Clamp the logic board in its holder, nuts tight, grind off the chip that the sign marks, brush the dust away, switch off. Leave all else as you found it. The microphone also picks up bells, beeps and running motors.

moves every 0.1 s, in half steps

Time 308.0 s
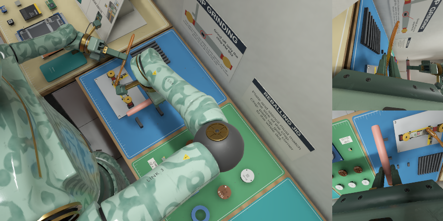C568 R495714347505600503445500584019e527630289 L471731397595515473504408461009e369694368

L502504533
L499502514
L491502491
L486502476
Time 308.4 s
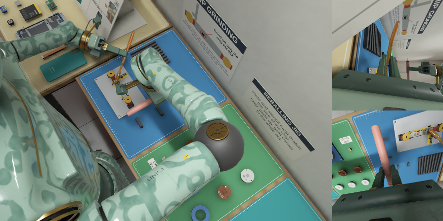C568 R496714348505600503445500584019e527630289 L471731399595516474504408461009e370694369

L488502470
L498494488
L508484502
L523484487
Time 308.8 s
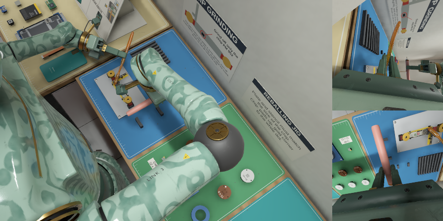C568 R496714348505600503445500584019e527630289 L471729398595516473504409459009e368693368

L532494459
L524510464
L508520482
L497516486
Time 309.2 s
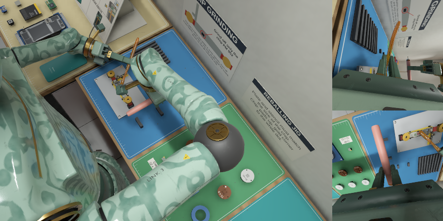C568 R496714348505600503445500584019e527630289 L475731392595516473504408460009e370695365

L491510480
L493506492
L500504516
L504504532
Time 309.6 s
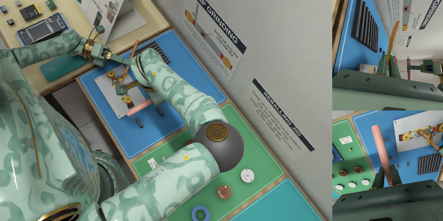C568 R495714347505600504445500584019e527630289 L475731392595516473504408461009e370695365

L503504535
L496504514
L489502492
L486502478
